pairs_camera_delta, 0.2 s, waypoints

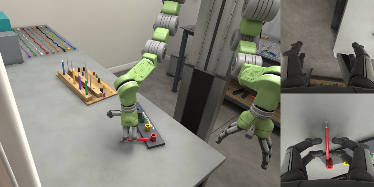R -37 186 884, 5 84 54, 3 -54 84, 21, tips 18 -19 131, 18 18 131, -18 18 131, -18 -19 130. L 338 184 677, -8 84 54, -76 -40 51, 126, tips 18 74 147, 18 -74 147, -18 -74 147, -18 74 147. Base. Camera 670, 8 -84 -54

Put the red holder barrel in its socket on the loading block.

R: position x=+0 y=+2 z=+1 thumb thumb_x=+0 thumb_y=+0 thumb_z=-1 index index_x=+0 index_y=+0 index_z=+0 middle middle_x=+0 middle_y=+0 middle_z=+0 ring ring_x=+0 ring_y=+0 ring_z=+0 | L: position x=+0 y=+0 z=+0 rotation rx=-0.1 ry=+0.0 rz=+0.0 | base forward=+0 left=+0 turn_left=+0.0
